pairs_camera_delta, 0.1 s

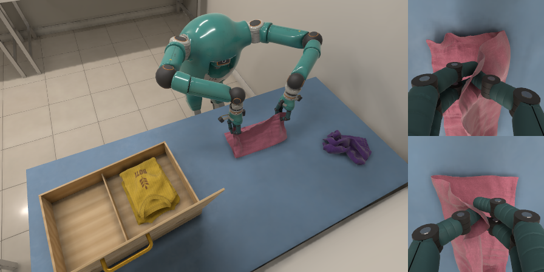R 151 -21 1157, 6 62 78, -36 -71 60, 0, tips 0 -2 142, 12 5 145, -12 3 144. L 399 -89 1219, -4 66 75, 35 71 -61, 0, tips 0 2 141, 12 -4 144, -12 -5 145. Base. Camera 1030, 5 -57 -82

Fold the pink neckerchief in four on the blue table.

R: position x=-1 y=+0 z=+2 rotation rx=-0.7 ry=-0.1 rz=+0.0 thumb thumb_x=+0 thumb_y=+20 thumb_z=-12 index index_x=+0 index_y=-19 index_z=-10 middle middle_x=+0 middle_y=-16 middle_z=-9 | L: position x=+0 y=-1 z=+3 rotation rx=-0.4 ry=+0.2 rz=-0.2 thumb thumb_x=+0 thumb_y=-18 thumb_z=-12 index index_x=+0 index_y=+15 index_z=-8 middle middle_x=+0 middle_y=+18 middle_z=-10
